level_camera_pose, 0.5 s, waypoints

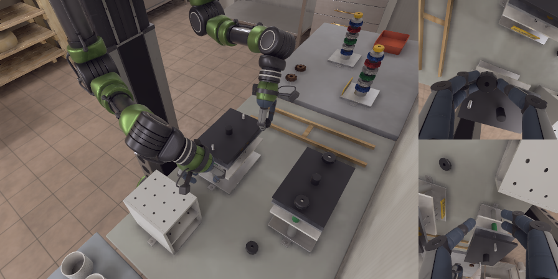R -65 584 407, 11 97 24, -97 5 24, 44, tips 0 -31 146, 12 30 147, -12 30 146. L 124 576 599, 1 100 1, -39 1 -92, 27, tips 0 22 145, 12 -22 146, -12 -22 146. Base. Camera 800, -6 73 68, 100 9 0
R484646352511597524403505524044t500500500i500500500m500500500 L531644400501600501461501408027t500500500i500500500m500500500 B500500500

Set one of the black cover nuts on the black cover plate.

R484646352510597524403505524045t500499500 L516636416502600502440503420013t500486495i500511496m500511496
